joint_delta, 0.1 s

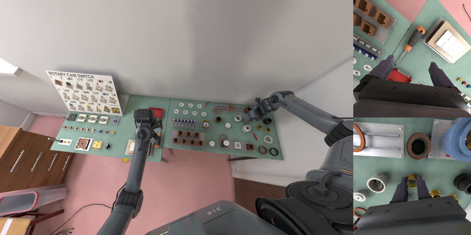R joints 26 75 -56 71 -58 -4 -88, 342 -623 22, 0 0 -100, -20 -98 0, 26. L joints 15 -4 -29 96 11 -111 19, 461 46 126, 0 0 -100, 0 100 0, 94. Torso joints 592. Base. Camera 215 -19 821, 37 -13 -92, -33 -94 0

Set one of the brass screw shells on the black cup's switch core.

R501538509558482502513494 B500500500
